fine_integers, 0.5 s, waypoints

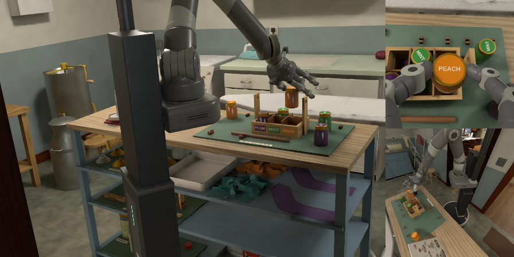R 601 153 221, 62 35 -71, 51 -86 2, 40, tips 0 -33 175, 30 95 176, 0 30 177, -30 94 176. Base. Camera -437 -1302 645, 35 88 -31, 92 -40 -8
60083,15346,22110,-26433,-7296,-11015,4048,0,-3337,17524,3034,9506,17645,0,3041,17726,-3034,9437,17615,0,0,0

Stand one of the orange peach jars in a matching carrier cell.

60078,15310,17068,-26435,-7297,-11014,2573,0,-1336,16922,3034,9498,17652,0,37,16627,-3034,9449,17671,-27,0,-2
